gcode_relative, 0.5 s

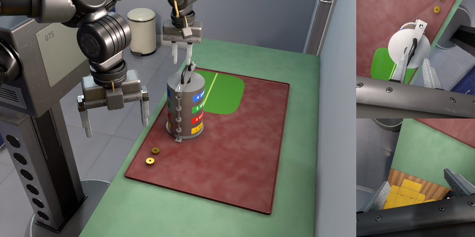R 440 -240 361, 0 0 -100, 76 65 0, 110. L 418 167 298, -2 0 -100, -96 -29 1, 30. Base. Camera 789 -718 867, -30 70 -64, 92 40 1

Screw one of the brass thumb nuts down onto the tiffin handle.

T2 G91 G1 X-45.4 Y-25.9 Z4.7 A0.4 B-0.6 C46.6 S38.7
